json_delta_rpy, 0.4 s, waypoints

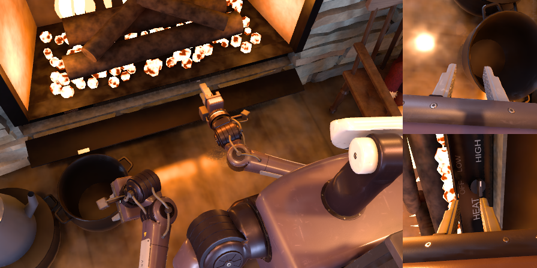R 642 29 260, 97 0 -25, -25 0 -97, 30. L 348 403 255, 16 42 -89, 98 0 18, 40. Camera -69 365 1415, 43 -21 -88, -34 -94 6

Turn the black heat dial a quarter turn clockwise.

{"right": {"position": {"x": -32.7, "y": -0.3, "z": 36.1}, "rotation": {"roll": -0.2, "pitch": -0.1, "yaw": -0.1}}, "left": {"position": {"x": 0.1, "y": 0.6, "z": 0.7}, "rotation": {"roll": 0.1, "pitch": 0.0, "yaw": 0.0}}}
